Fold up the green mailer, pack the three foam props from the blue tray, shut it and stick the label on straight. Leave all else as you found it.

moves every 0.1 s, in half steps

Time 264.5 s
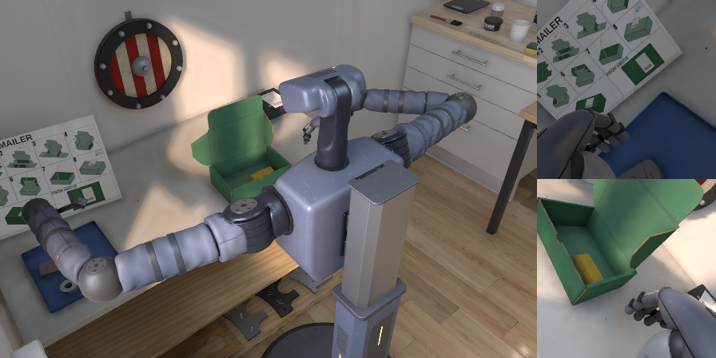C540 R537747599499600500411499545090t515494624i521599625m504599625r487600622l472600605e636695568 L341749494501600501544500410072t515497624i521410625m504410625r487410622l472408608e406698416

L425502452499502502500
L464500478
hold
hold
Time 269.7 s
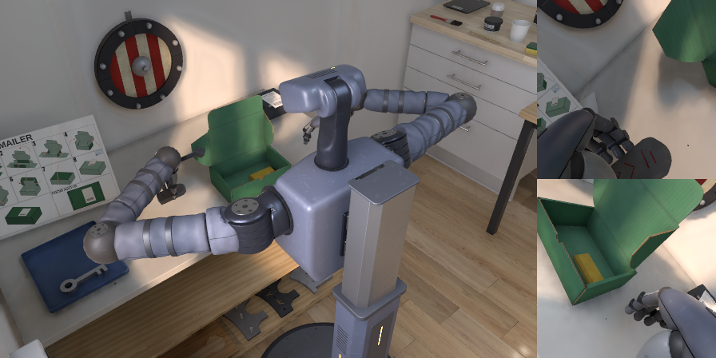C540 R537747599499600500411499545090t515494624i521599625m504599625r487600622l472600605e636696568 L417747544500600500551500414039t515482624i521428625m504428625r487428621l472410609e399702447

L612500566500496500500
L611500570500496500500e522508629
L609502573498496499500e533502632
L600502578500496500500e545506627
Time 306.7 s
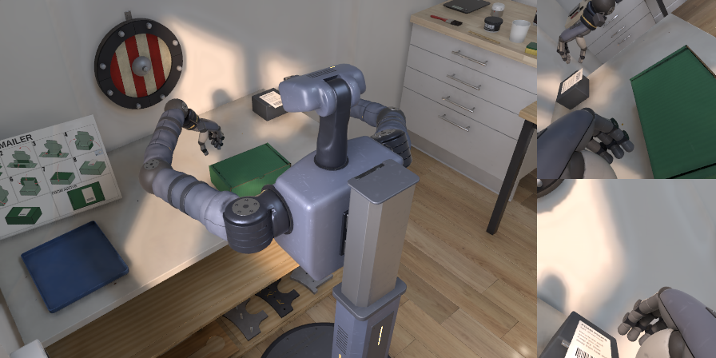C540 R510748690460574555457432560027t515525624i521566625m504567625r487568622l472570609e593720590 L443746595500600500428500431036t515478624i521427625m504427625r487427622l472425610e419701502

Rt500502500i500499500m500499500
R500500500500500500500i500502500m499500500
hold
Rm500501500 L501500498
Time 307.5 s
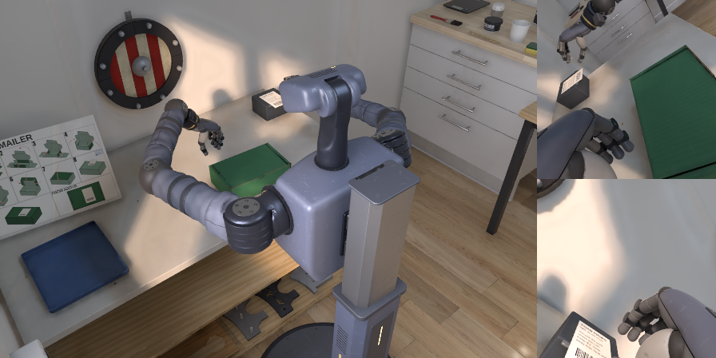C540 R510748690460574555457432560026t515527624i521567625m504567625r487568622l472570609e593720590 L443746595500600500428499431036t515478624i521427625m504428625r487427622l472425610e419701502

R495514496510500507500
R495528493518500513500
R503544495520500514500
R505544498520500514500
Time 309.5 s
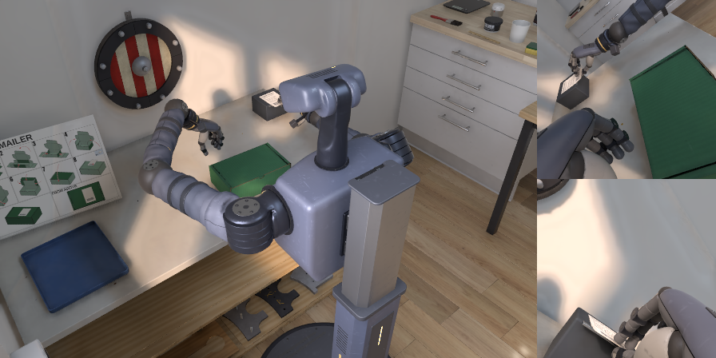C540 R505761695451556567467417546002t515538624i521554626m504555625r487553622l472551610e570740583 L443746595500600500428499431036t515478624i521427625m504428625r487427622l472425610e419701502

Rt501514494i499491496m500496498
Rt501512495i499491496
Rt501512496i499490496m500495498r500496498l500499500 L500500500
hold
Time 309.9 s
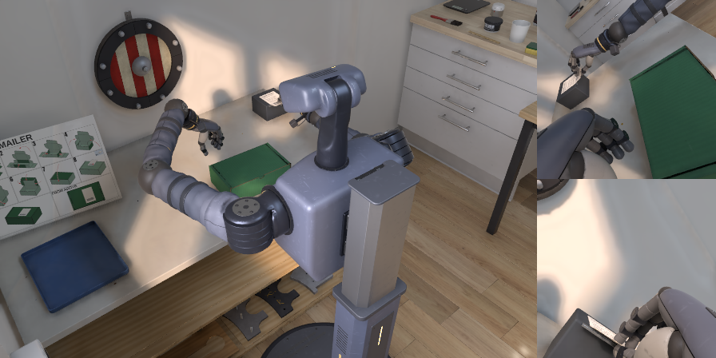C540 R505761695451556567468417546000t515541624i521554625m504554625r487552622l472551610e570740583 L443746595500600500428500430036t515478624i521427625m504428625r487427622l472425610e419701502

R501496498r500497499
R503482499t501511496
R502468501
R500456500
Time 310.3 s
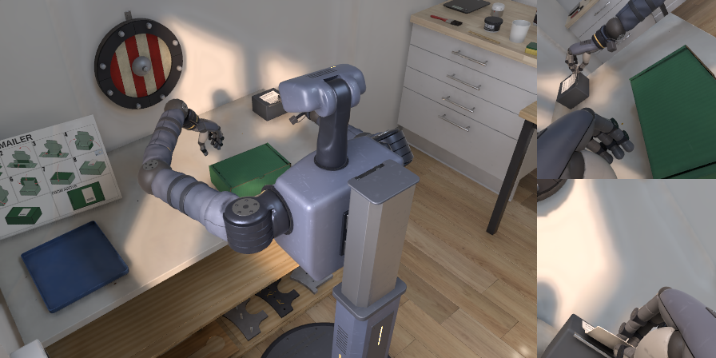C540 R505757696452557567467418546000t515542623i521552625m504553625r488550621l472550610e572740583 L443746595500600500428499430036t515478624i521427625m504428625r487427622l472425610e419701502

R496448503
R491446509
R489436508
R489424499499500502500
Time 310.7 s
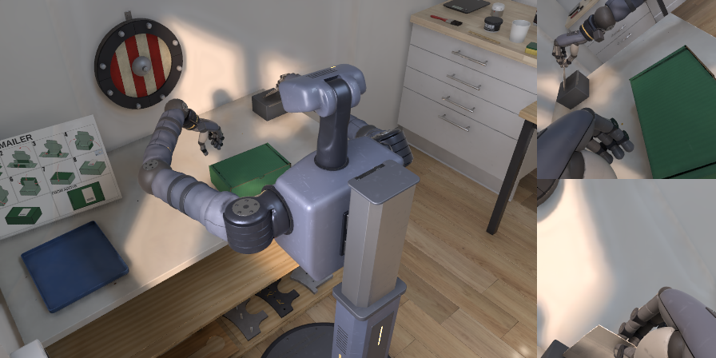C540 R503743697452556567468417546000t515542623i521552625m504553625r488549621l472550610e576734586 L443746595500600500428499431036t515478624i521427625m504428625r487427622l472425610e419701502

R493436468497504505500
R498464428498506508500
R500484400497508510500e553568450
R502492387497510512500
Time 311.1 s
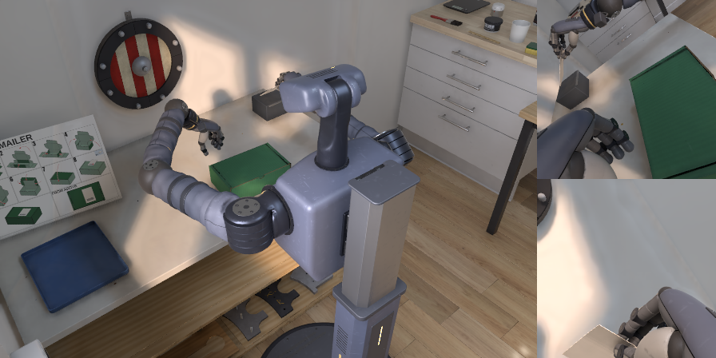C540 R503735680451555568475417549000t515542623i521552625m504553625r488549621l472550610e586741581 L443746595500600500428499431036t515478624i521427625m504428625r487427622l472425610e419701502

R502496378496510513500
R502500372496510513500
R502500372497510512500
R502500374495510511500e504562419
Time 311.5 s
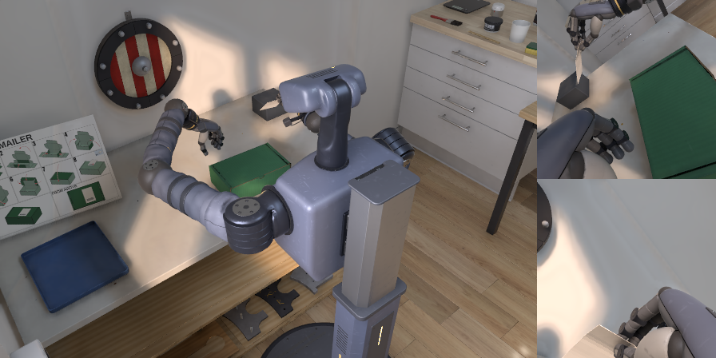C540 R503735652452553570487417554000t515542623i521552625m504553625r488549621l472550610e591757564 L443746595500600500428499431036t515478624i521427625m504428625r487427622l472425610e419701502

R502502374494510513500e497558416
R500502373496512513500e487556409
R500500373496512513500
R496502371496510513500
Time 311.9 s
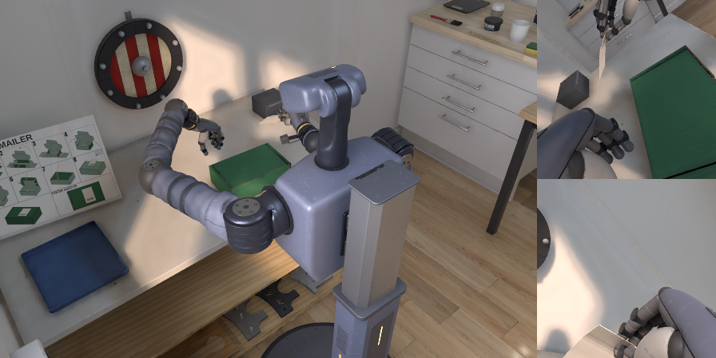C540 R503735624452550572500418557000t515542623i521552625m504553625r488549621l472550610e589769545 L443746595500600500428499431036t515478624i521427625m504428625r487427622l472425610e419701502

R491504373497510512500e466540388
R478506385497510510500e470526412
R462508401499508511500e479512452
R441512420502504510500e479504497
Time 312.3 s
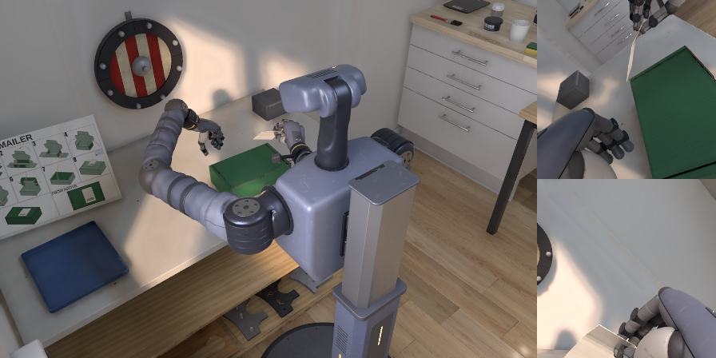C540 R498736600453547575511419558000t515542623i521552625m504553625r488549621l472550610e583775526 L443746595500600500428499431036t515478624i521427625m504428625r487427622l472425610e419701502

R424516436505502507500e468498529
R407520448506500505500e453492555
R406518456507498504500e445488562
R443512475e465490541
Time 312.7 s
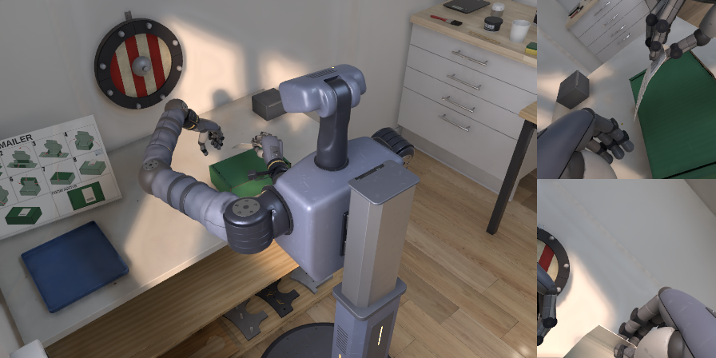C540 R479739590451541577515417554000t515542623i521552625m504553625r488549621l472550610e574774536 L443746595500600500428499430036t515478624i521427625m504428625r487427622l472425610e419701502

R482504491502500501500
hold
hold
R502510501508492484500
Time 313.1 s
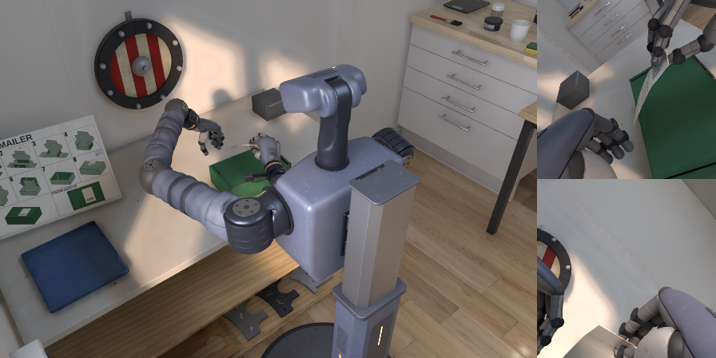C540 R478739589451541577513416553000t515542623i521552625m504553625r488549621l472550610e572774538 L443746595500600500428499431036t515478624i521427625m504428625r487427622l472425610e419701502

R500520500517484470500
R500524500521482466500
R503522499520484468500
R501512498511490481500
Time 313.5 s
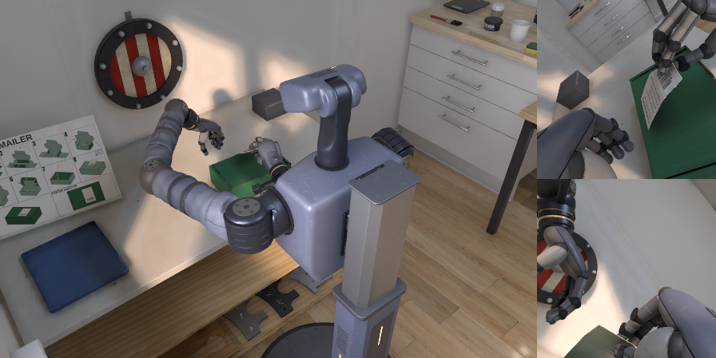C540 R479744589452541578486409540000t515542623i521552625m504553625r488549621l472550610e582771544 L443746595500600500428499431036t515478624i521427625m504428625r487427622l472425610e419701502

hold
hold
R500500500500500500500
L506500501r500501500l500502500
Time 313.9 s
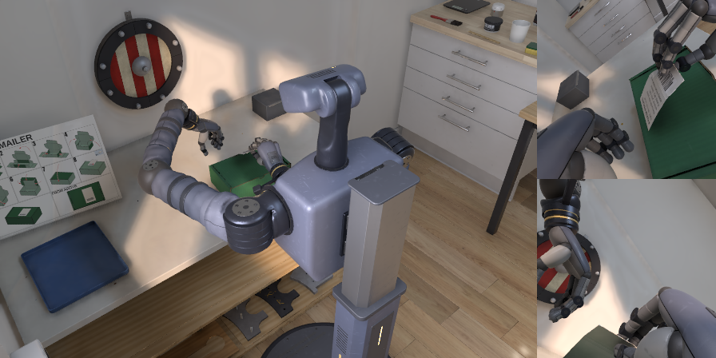C540 R478744589452541577486409540000t515542623i521552625m504553625r488549621l472550610e583771545 L443746595500600500428499430036t515478624i521427625m504428625r487427622l472425610e419701502

R501506498501500498500i499491497m501495498 L538504505497502496500t500496500i500503500m500501500e509494509
R502514496 L568508511494502495500t500497500m500503500r500503500l500502500
R505522494e512500499 L582508514494502495500t500497500i500502500m500501500l500502500
R507526490 L583510512494504495500t500493498i500504499m500503499
